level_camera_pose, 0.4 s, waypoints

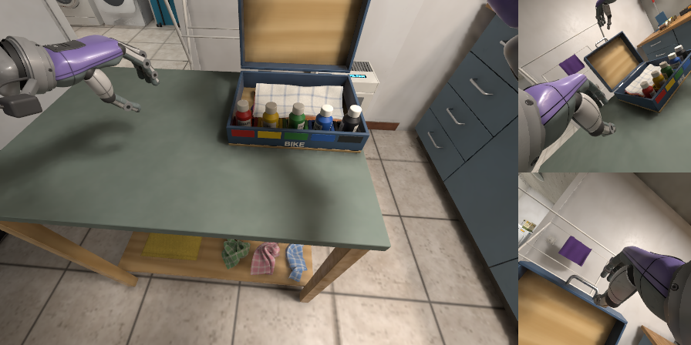R 126 9 621, 3 67 74, 3 -74 67, 39, tips 15 20 125, 21 74 126, 4 74 126, -13 75 122. L -216 230 370, 25 88 40, -47 47 -75, 44, tips 15 -17 125, 21 -76 125, 4 -76 126, -12 -77 121. Base. Head 5 52. Camera 397, 0 79 62, 100 0 0
R532502405503567574503426567039t500500500i500500500m500500500r500500500 L446558343525588540453547425044t500500500i500500500m500500500r500500500 B500500500 E500500

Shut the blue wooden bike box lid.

R532502405504567574503426567040 Lr500501500 B545530500
